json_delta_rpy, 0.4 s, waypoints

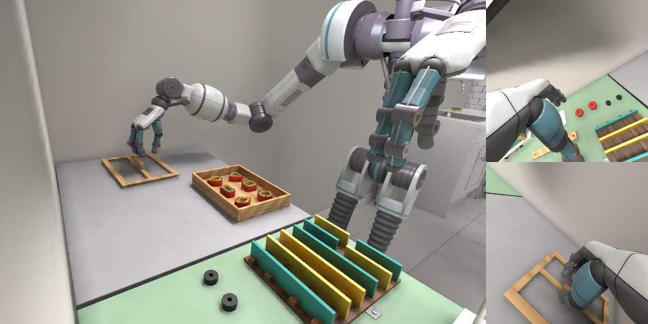R 647 -552 89, 0 1 -100, 98 21 0, 30, tips 22 33 153, 34 83 154, 9 83 155. L 598 279 333, 0 0 -100, -100 0 0, 119, tips 22 14 152, 30 -130 154, 6 -130 154. Base. Camera 991 404 416, -61 -72 -34, -78 63 7

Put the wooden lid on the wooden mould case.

{"right": {"position": {"x": 20.8, "y": -48.3, "z": -14.5}, "rotation": {"roll": -0.4, "pitch": -0.2, "yaw": -11.3}, "thumb": {"thumb_x": 0.1, "thumb_y": -0.3, "thumb_z": 0.3}, "index": {"index_x": 0.0, "index_y": -0.1, "index_z": 0.3}}, "left": {"position": {"x": 0.1, "y": 0.1, "z": -0.1}}}
